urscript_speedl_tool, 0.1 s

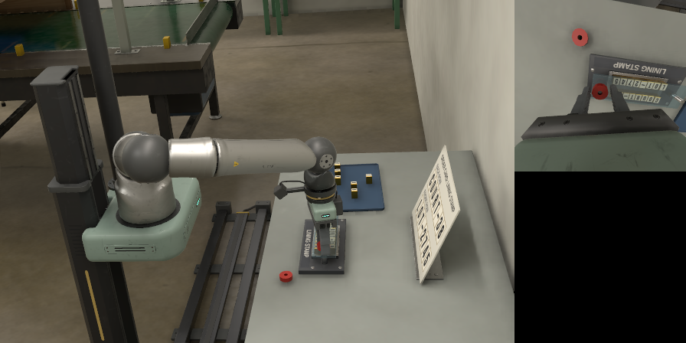R 65 913 1379, 0 100 0, -10 0 100, 37. Base. Camera 977, -4 46 89, 100 9 0

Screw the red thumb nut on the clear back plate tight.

speedl(in_tool([0.000, 0.000, 0.000, 0.00, 0.00, -0.52]), a=5)
rq_move(169)
set_base([0.000, 0.000, 0.00])
